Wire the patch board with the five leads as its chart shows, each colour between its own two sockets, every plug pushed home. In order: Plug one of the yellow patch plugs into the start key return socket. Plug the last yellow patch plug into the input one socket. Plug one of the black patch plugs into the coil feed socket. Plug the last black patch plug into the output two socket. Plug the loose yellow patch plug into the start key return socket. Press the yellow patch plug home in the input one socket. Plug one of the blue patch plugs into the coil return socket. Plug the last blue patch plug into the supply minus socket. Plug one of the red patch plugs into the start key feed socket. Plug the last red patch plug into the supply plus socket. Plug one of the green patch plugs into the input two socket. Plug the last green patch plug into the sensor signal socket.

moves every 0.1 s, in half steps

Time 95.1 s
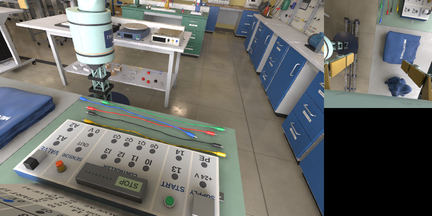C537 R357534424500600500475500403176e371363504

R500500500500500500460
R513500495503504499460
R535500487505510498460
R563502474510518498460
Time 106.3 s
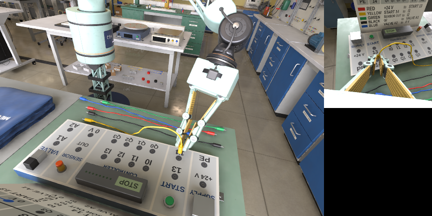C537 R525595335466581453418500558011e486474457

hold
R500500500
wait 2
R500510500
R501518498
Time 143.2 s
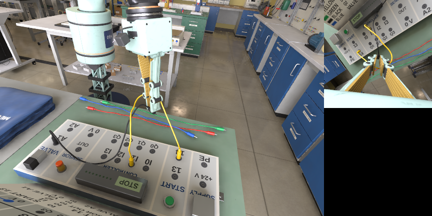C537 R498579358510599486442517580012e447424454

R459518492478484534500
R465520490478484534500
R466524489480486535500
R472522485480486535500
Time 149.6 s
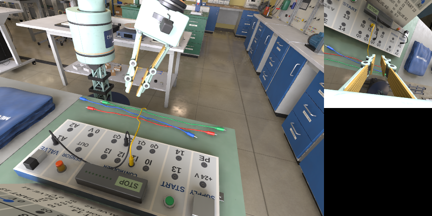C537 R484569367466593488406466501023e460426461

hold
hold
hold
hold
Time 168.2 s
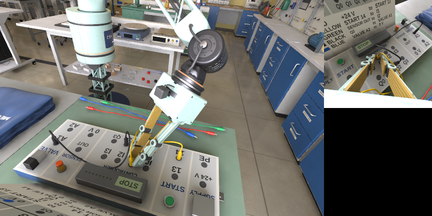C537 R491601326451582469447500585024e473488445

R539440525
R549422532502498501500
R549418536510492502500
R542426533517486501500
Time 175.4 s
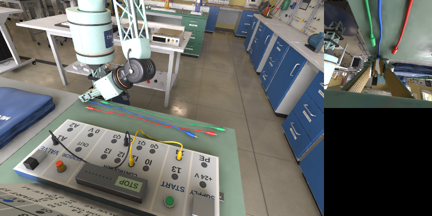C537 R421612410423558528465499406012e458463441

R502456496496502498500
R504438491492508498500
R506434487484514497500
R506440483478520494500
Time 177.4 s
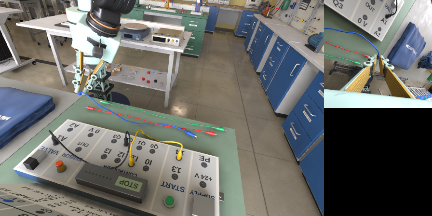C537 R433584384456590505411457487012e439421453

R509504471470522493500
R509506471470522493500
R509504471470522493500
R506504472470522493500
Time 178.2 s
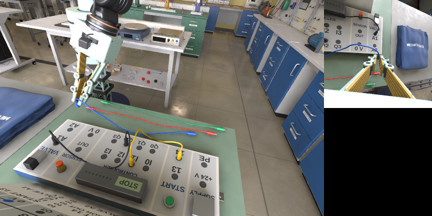C537 R435586372462591481411471536012e438417455

R498510479470522493500
R498510479470522493500
R498508481472524494500
R496510480471524496500
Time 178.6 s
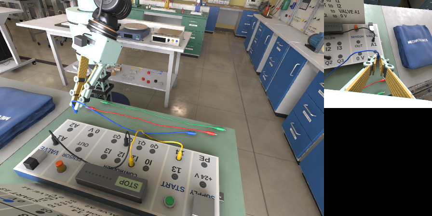C537 R435588368463588470418484554012e439417455

R493510481471522496500
R491510481469522495500
R489510475476518495500
R485514466487510499500
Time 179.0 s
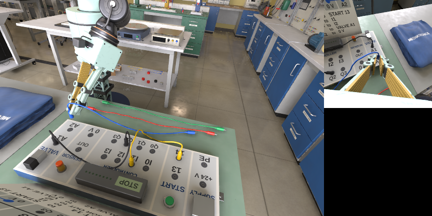C537 R433591362460582459428500569012e441420454

R484518468496504500500
R490518484
R497514497
R500508500497498501500
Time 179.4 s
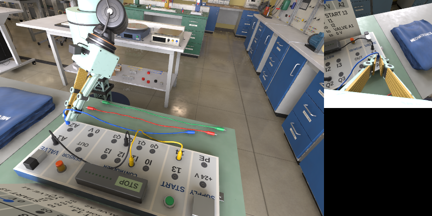C537 R431594359460582459429501570012e441425451

R500506500
hold
hold
hold
R504504495
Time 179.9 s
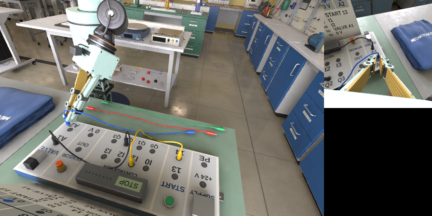C537 R431595359460581458428501570012e441425451

R506506492498500499500
R505512494
R503512499
R501508498
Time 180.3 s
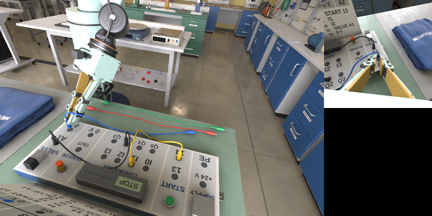C537 R432597358460581458429501570012e442427450

hold
hold
R500502500
R500506500
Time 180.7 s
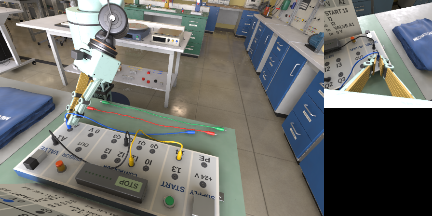C537 R432598358460581458428501570012e442428450

hold
hold
hold
R500506500
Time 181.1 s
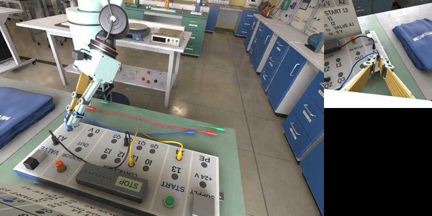C537 R432598358460581457428501570012e442428449

R500510500
hold
hold
hold
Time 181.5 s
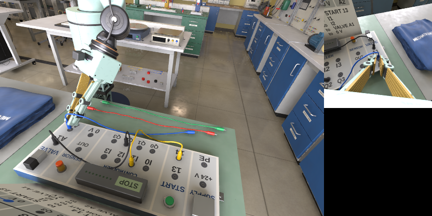C537 R432598358459581457429501570012e442428449

R500502500
R499496502
R496494505
R492494507
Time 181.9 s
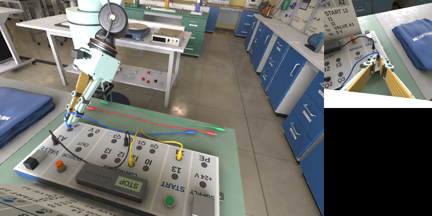C537 R432597358460581457428501570012e442427450

hold
hold
R500506500
R500512500
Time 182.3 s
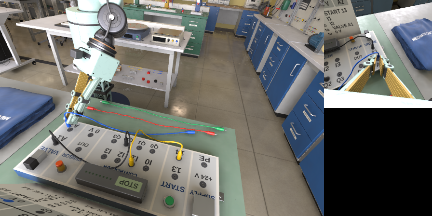C537 R431598359460581458428501570012e441427450

R500520500
R500526500
R499528502
R499526502
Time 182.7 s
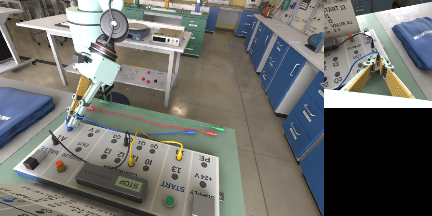C537 R431601359459581457429501570012e442430449

R500522500
hold
hold
R499512502
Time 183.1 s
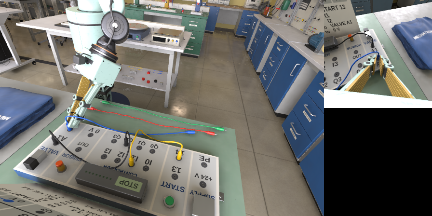C537 R431601359459580457429501570012e443431448

R499506502503500497512
hold
hold
R498500499
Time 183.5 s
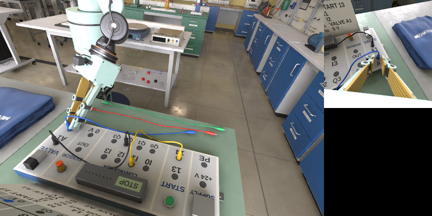C537 R431602359459581458429501570024e443431448

R500494500
R506482507
R513462515501500498500
R524434524503502493500
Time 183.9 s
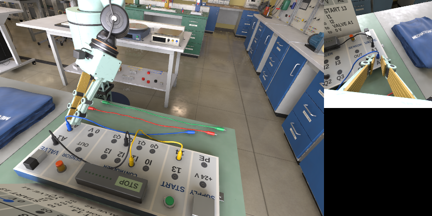C537 R433596361461582458429502570024e442427450

R530414529507506485500
R533414533512510479500
R534422531514512474500
R537434526516512470500
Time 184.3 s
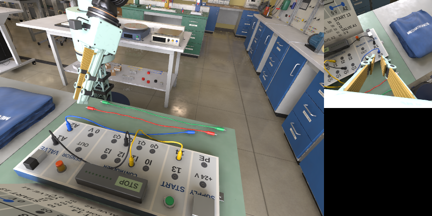C537 R440579368472589466434508575024e438410460

R539440525516512470500
R543450522516512470500
R546458524517512468500
R550464521518512466500
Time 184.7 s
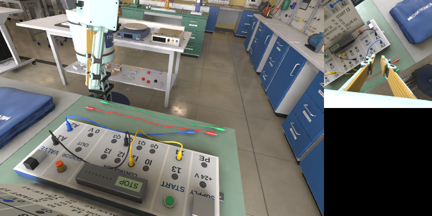C537 R450568373489597476444513582024e431399466

R556474517516512466500
R562482513517512464500
R567492513517512464500
R569500508518512462500
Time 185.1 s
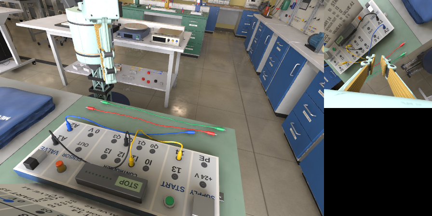C537 R463565377510599487456516588024e427398466

R573508503518512462500
R576516498516512461500
R580524493516512461500
R579530490516512461500
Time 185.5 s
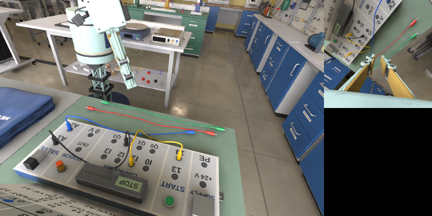C537 R480569376532595496468515594024e426404460

R577532485514512460500
R576536482514512460500
R574540477514512460500
R573546476512514459500
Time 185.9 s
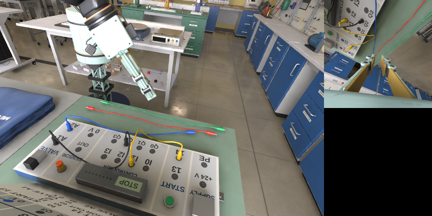C537 R494576373551586502479511597024e427418450

R566550477511514461500
R557552476511514461500
R548556476512514459500
R538554480511514461500
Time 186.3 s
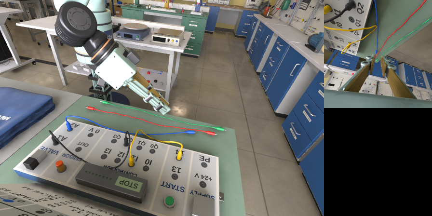C537 R508588368573569504491504600024e426437439

R525548485508512468500
R515540491506508477500
R506530496502506486500
R501524498502504492500
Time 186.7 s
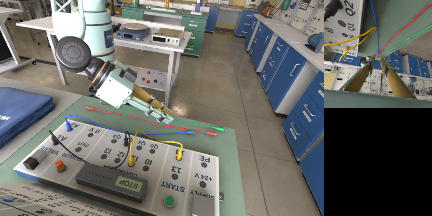C537 R511596366581559503496500600024e425451432

R500512500
R501506498
hold
hold
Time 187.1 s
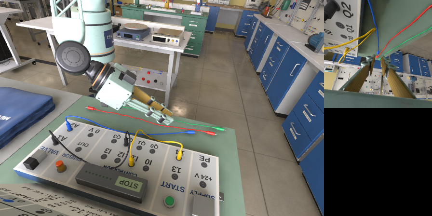C537 R511597366582558503497500600024e424454432

hold
R519506502500500500496
R539512501
R561520502
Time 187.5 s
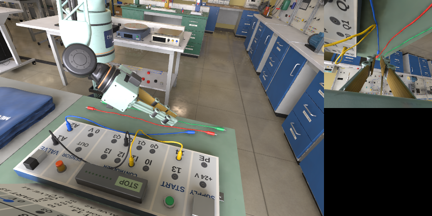C537 R515599366582558503497499600020e427455432

R570522501498502499500
R572528500
R566534500
R548536500
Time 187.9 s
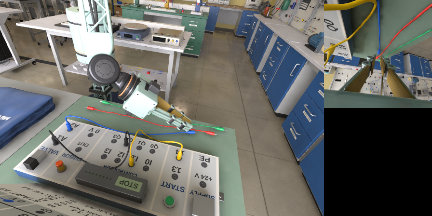C537 R532606366582558503497499600020e437463433

R529532500
R511528501
R501522498
R498512495
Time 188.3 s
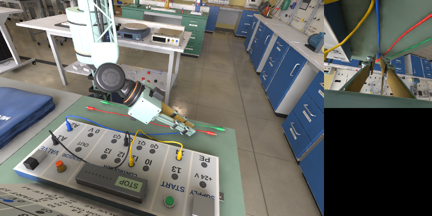C537 R534611367582557502497500600020e440469432

R500506491
R501506494
R501510498
hold
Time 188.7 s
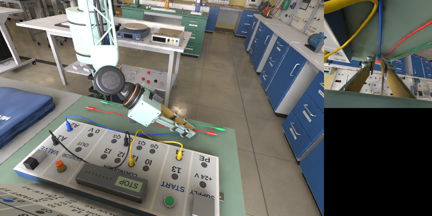C537 R534612365582557502497500600020e440471431

hold
R500504500500502500490
R500504500500500500490
R500504500499500502490
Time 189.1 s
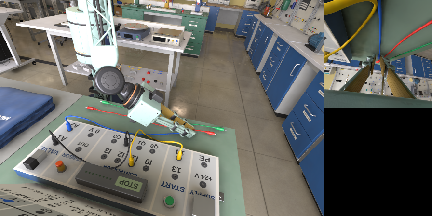C537 R534612365582557502497500600014e440471431

hold
R500504500499500502494
R500504500500500500494
R500504500500500500494
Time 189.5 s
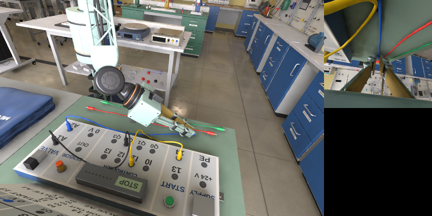C537 R534612365582557502498500600012e440471431

hold
R499494502
R499480502
R497454501
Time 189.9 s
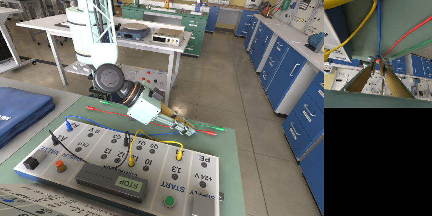C537 R534610366582557501498501600012e440469432

R494432499501500503500
R486414502498496508500
R479404503496492518500
R467402505494490528500
